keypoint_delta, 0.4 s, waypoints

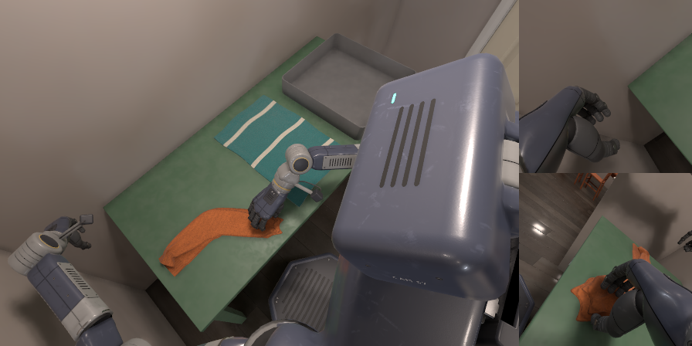R -43 868 304, -10 99 -10, -72 -14 -67, 43, tips 15 17 124, 21 75 126, 4 76 125, -12 76 122, -27 78 109. L -566 764 232, 0 100 0, 65 0 -76, 39, tips 15 -20 125, 21 -74 125, 4 -73 125, -13 -74 121, -28 -76 109. Base. Camera 1707, -7 87 48, 100 8 0

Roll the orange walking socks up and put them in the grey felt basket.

R501503500482499485502499504t500506500i500491499m500494500r500492500l500492500 L500500500497501504503500497t500500500i500500500m500500500l500500500 B500500500
